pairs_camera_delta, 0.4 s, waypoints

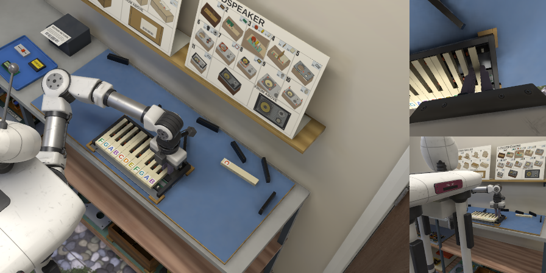R -117 100 1684, -7 58 81, 76 55 -33, 12. Base. Camera 1480, 7 -58 -81

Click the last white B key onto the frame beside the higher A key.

position x=+0 y=+5 z=+7 grip=-12 | base forward=+0 left=+0 turn_left=+0.0
